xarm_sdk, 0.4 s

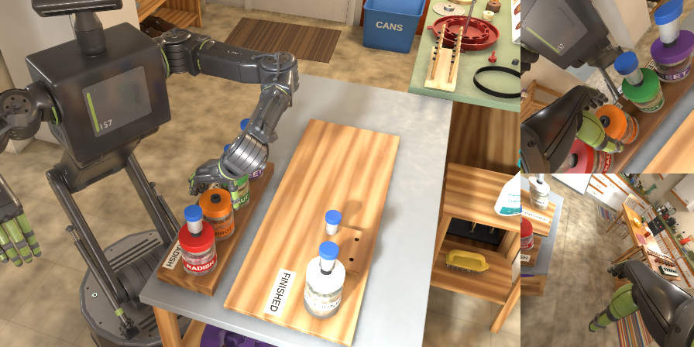R 359 -352 280, 0 0 -100, 100 0 0, 96, tips 15 -12 123, 21 106 124, 4 106 125, -13 107 122, -28 104 102. L 407 64 143, 0 0 -100, 98 18 0, 85, tips 15 3 124, 21 -96 125, 4 -97 125, -13 -98 121, -27 -94 107. Base. Camera 1112 -414 991, -56 48 -68, 65 76 0
right.set_servo_cartesian([359.5, -352.1, 280.3, -179.9, -0.1, 90.0])
right.set_gripper_position(850)
right.move_thumb(14.9, -12.0, 123.1)
right.move_index(21.1, 105.6, 124.2)
right.move_middle(3.9, 106.3, 125.3)
right.move_ring(-12.5, 106.7, 121.6)
right.move_little(-28.1, 104.4, 102.2)
left.set_servo_cartesian([406.8, 63.6, 142.5, 179.9, -0.1, 100.2])
left.set_gripper_position(753)
left.move_thumb(15.2, 3.3, 124.5)
left.move_index(20.7, -96.4, 125.5)
left.move_middle(3.9, -96.9, 125.1)
left.move_ring(-12.9, -97.8, 121.4)
left.move_little(-27.1, -94.3, 107.2)
base.move(0.0, 0.0, 0.0)

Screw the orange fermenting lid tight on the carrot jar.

right.set_servo_cartesian([359.5, -352.0, 280.4, -179.9, -0.1, 90.0])
left.set_servo_cartesian([408.9, 53.2, 159.1, 179.9, -0.2, 110.9])
left.move_thumb(15.4, 3.3, 124.5)
left.move_index(20.6, -96.6, 125.4)
left.move_middle(4.0, -96.7, 125.1)
left.move_ring(-12.8, -98.0, 121.3)
left.move_little(-27.7, -97.1, 106.2)
base.move(0.0, -0.2, 0.0)
